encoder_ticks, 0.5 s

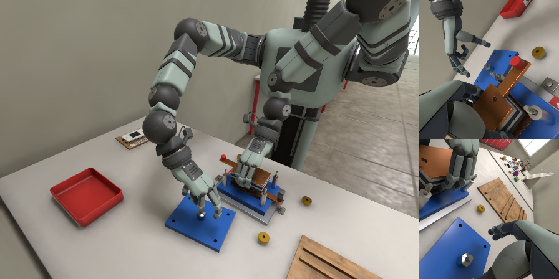R joints 107 11 29 62 -9 -46 -82, 591 -59 854, 0 0 -100, 5 100 0, 81, tips 12 -11 103, 20 89 104, 5 90 105, -8 34 55. L joints 127 -11 46 118 47 21 27, 437 -9 846, 0 1 -100, -100 10 0, 50, tips 13 -7 105, 18 -71 105, 3 -70 105, -11 -70 102. Torso joints 683. Base. Camera 853 128 1239, -71 -45 -54, -55 84 2
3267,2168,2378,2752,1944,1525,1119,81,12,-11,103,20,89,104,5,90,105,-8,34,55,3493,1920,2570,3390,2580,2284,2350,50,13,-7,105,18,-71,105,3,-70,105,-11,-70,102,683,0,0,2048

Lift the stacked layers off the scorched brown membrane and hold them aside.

3267,2168,2378,2753,1944,1526,1119,81,12,-10,103,20,89,104,5,90,105,-8,33,55,3520,1932,2585,3400,2584,2262,2349,36,14,-31,101,17,-57,104,3,-62,103,-11,-67,102,683,0,0,2048
